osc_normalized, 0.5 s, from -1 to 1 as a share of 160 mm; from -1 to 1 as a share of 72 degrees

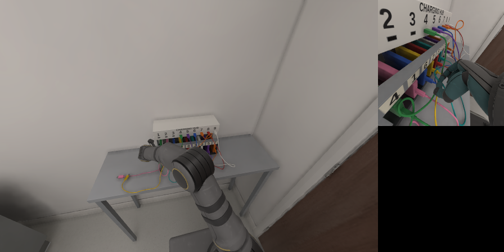R 537 138 957, 49 -2 -87, -3 -100 0, 0, tips 14 32 90, 16 43 92, 6 38 53. Base. Camera 26 142 1543, 79 -17 -59, -21 -98 0

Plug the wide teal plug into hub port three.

[-0.016, -0.038, 0.246, 0.000, 0.000, 0.000, 0.99, 0.000, 0.000, 0.000, 0.000, 0.000, 0.000, 0.000, 0.000, 0.000, 0.000, 0.000, 0.000]
